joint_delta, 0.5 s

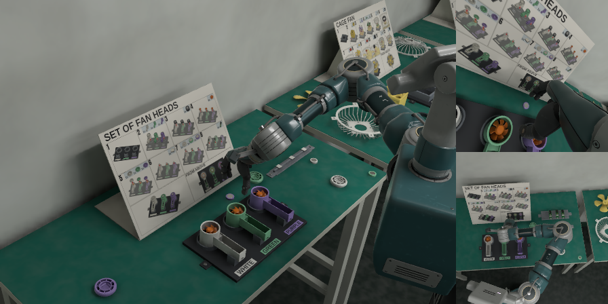R joints 94 57 -108 124 47 -85 107, 497 -212 106, 0 0 -100, 83 -55 0, 66, tips 15 7 124, 24 88 125, 6 88 125, -10 40 66, -21 39 60. Torso joints 672. Base. Camera 150 927 1035, 26 -78 -57, -93 -36 7

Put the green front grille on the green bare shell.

R530648471455499547441500t500500500i500500500m500500500r499500500l500500500 T495 B500500500
